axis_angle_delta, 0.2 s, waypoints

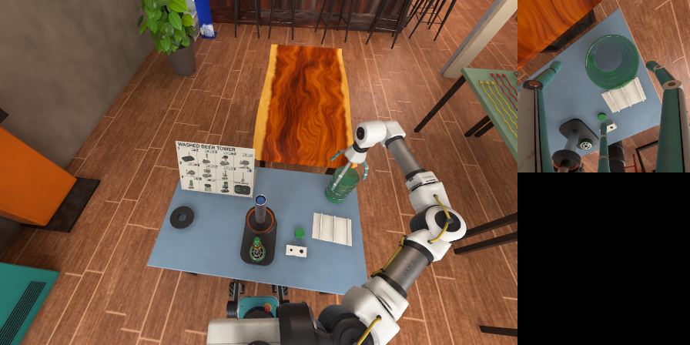R 630 -417 247, -1 1 -100, -94 -33 1, 175, tips 0 -96 200, 84 48 200, -84 48 200. Base. Camera 111 -11 1114, 53 0 -85, -2 -100 -1

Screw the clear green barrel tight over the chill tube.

position: 1.7 -3.5 -2.2; rotation: -0.21 -0.21 0.96 2.1; index: 0.0 0.0 0.0; middle: 0.0 0.0 0.0
base: 0.0 0.0 0.0
